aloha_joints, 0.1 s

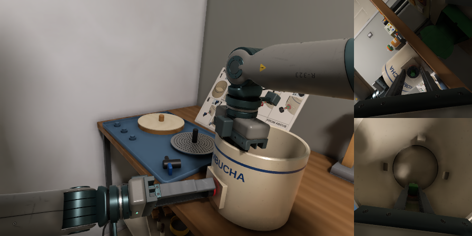R joints 59 11 -89 87 -120 83 -78, 534 34 64, -1 0 -100, -42 -91 0, 29. L joints -22 -5 -6 93 -54 27 -80, 481 58 53, 91 -42 1, 24 50 -83, 50. Torso joints 883. Base. Camera 174 -165 355, 64 68 -35, 74 -67 6
[-0.390, -0.085, -0.096, 1.625, -0.940, 0.473, -1.399, 0.39, 1.028, 0.185, -1.558, 1.513, -2.090, 1.455, -1.353, 0.23, 0.883, 0.000, 0.000, 0.000]

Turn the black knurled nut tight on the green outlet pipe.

[-0.383, -0.035, -0.157, 1.625, -0.804, 0.421, -1.116, 0.39, 1.029, 0.185, -1.558, 1.513, -2.090, 1.455, -1.353, 0.15, 0.883, 0.000, 0.000, 0.000]
